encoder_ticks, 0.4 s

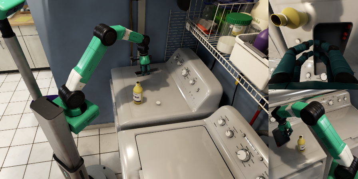R joints 14 37 83 -11 60 -55, 579 -169 1142, -3 -16 -99, 68 72 -14, 0, tips 18 -5 145, 18 7 146, -18 7 146, -18 -5 145. Torso joints 931. Camera -363 -747 1940, 61 44 -65, 59 -81 0
2205,2468,2996,1926,2728,1421,0,18,-5,145,18,7,146,-18,7,146,-18,-5,145,931

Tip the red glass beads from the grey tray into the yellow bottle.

2183,2342,3130,1873,2723,1669,0,18,25,124,18,-39,109,-18,-36,111,-18,35,113,931
